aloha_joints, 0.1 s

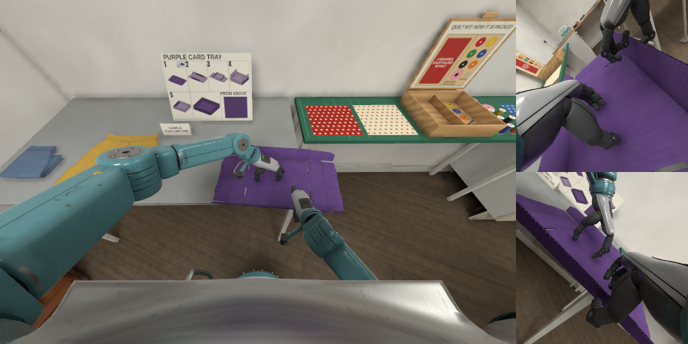R joints -8 19 -34 122 -25 -58 43, 377 -127 25, 26 2 -97, 96 5 26, 27, tips 16 18 106, 16 76 107, 6 43 74. L joints 68 8 -92 55 100 -42 -51, 498 -40 17, 1 0 -100, -9 100 0, 63, tips 16 -8 125, 21 -86 125, 4 -86 125. Torso joints 355. Base. Head 0 55. Camera 123 0 600, 57 0 -82, 0 -100 0
[1.189, 0.133, -1.614, 0.965, 1.746, -0.725, -0.888, 0.65, 0.016, -0.008, 0.125, 0.021, -0.086, 0.125, 0.004, -0.086, 0.125, -0.145, 0.328, -0.588, 2.126, -0.435, -1.019, 0.742, 0.28, 0.016, 0.018, 0.106, 0.016, 0.076, 0.107, 0.006, 0.043, 0.074, 0.355, 0.000, 0.000, 0.000, 0.000, 0.961]

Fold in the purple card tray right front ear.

[1.166, 0.129, -1.607, 0.943, 1.757, -0.722, -0.921, 0.65, 0.017, -0.011, 0.125, 0.022, -0.086, 0.125, 0.004, -0.089, 0.126, -0.173, 0.454, -0.521, 2.161, -0.317, -0.958, 0.736, 0.28, 0.016, 0.018, 0.107, 0.016, 0.076, 0.108, 0.005, 0.043, 0.074, 0.354, 0.000, 0.000, 0.000, -0.001, 0.961]
